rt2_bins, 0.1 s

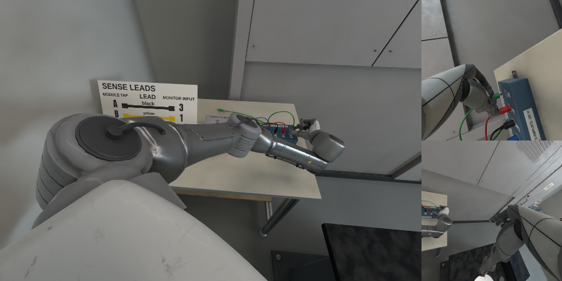R 544 -145 558, 0 0 -100, 100 0 0, 104, tips 9 -10 133, 25 112 135, 7 113 135, -11 113 131. L 783 212 81, 5 87 -50, -100 6 1, 0, tips 18 -39 122, 19 -61 122, 7 -49 67, -11 -47 60. Base. Head 46 51. Camera 111 54 705, 44 46 -77, 72 -70 0

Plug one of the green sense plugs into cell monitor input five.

0 128 128 128 128 128 128 0 128 128 128 128 128 128 128 128 128 128 128 128 128 128 126 128 128 128 255 128 128 128 128 128 128 128 128 128 128 128 128 128 128 128 128 128
